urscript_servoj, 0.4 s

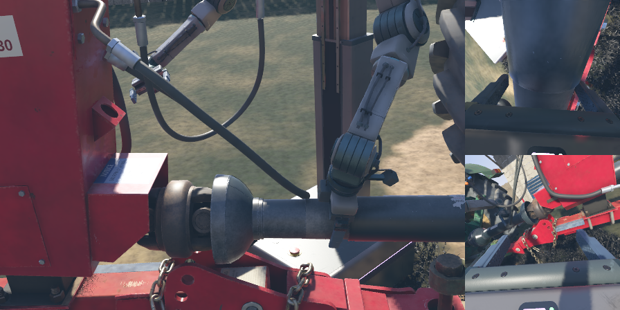R joints -11 29 65 -50 73 -100, 413 -344 812, 52 85 -7, 78 -50 -38, 110. L joints 16 26 47 46 -84 -68, 462 455 693, -16 -39 -91, 66 64 -39, 110. Torso joints 890. Camera 1199 1103 1315, -54 -72 -42, -77 63 -9
servoj([-0.1967, 0.5084, 1.1422, -0.8677, 1.2788, -1.7496]) # right
rq_move(0) # right
servoj([0.2764, 0.4574, 0.8156, 0.8076, -1.4692, -1.1795]) # left
rq_move(0) # left
set_torso([0.890])

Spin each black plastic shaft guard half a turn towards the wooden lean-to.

servoj([-0.1953, 0.5077, 1.1405, -0.8688, 1.2795, -1.7492]) # right
servoj([0.0657, 0.4530, 1.1592, 0.6636, -1.2308, -1.0249]) # left
